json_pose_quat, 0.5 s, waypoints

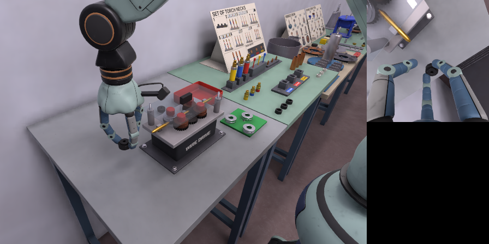R 440 270 120, 0 0 -100, -32 95 0, 34, tips 0 -33 147, 19 8 152, -20 8 152. Base. Camera 68 484 467, 54 -60 -59, -73 -68 3
{"arm": {"position": [0.440, 0.270, 0.120], "rotation": [0.001, 0.163, -0.987, -0.002], "gripper": 0.034, "thumb": [0.000, -0.033, 0.147], "index": [0.019, 0.008, 0.152], "middle": [-0.020, 0.008, 0.152]}, "base": [0.000, 0.000, 0.000]}

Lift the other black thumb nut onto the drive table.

{"arm": {"position": [0.548, 0.260, 0.064], "rotation": [-0.002, 0.369, -0.930, -0.002], "gripper": 0.019, "index": [0.005, 0.004, 0.147], "middle": [-0.006, 0.005, 0.147]}}
